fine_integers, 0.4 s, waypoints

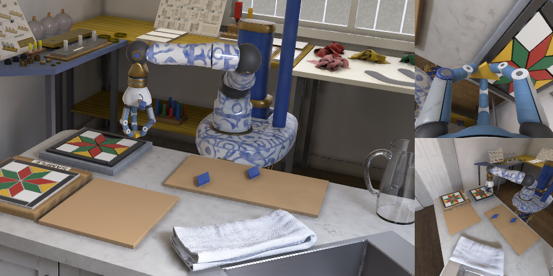R 470 -189 85, 0 0 -100, 10 -99 0, 27, tips 0 -21 146, 18 11 147, -19 10 147. Base. Camera 2135 602 789, -88 -29 -36, -34 94 7
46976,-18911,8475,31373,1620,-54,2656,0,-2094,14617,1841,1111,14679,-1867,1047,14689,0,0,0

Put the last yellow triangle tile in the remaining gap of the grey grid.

44592,-26193,7941,30981,-5042,18,1198,0,-1662,14527,1080,846,14382,-1099,678,14375,-3,1,-1
